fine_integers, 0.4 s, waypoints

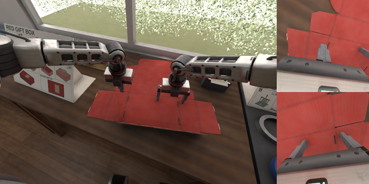R 499 -92 15, 0 0 -100, 0 -100 0, 110. L 493 146 61, 9 0 -100, 0 -100 0, 0. Base. Head 8 50. Camera 113 11 500, 65 9 -76, 15 -99 0
49878,-9166,1472,-31411,17,-24,10994,49267,14567,6052,31345,50,1454,0,0,0,0,1455,8642

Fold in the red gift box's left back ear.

49858,-9173,-213,-31414,15,0,11000,53196,19496,5415,31360,52,1452,123,13,-4,-1,1461,8636
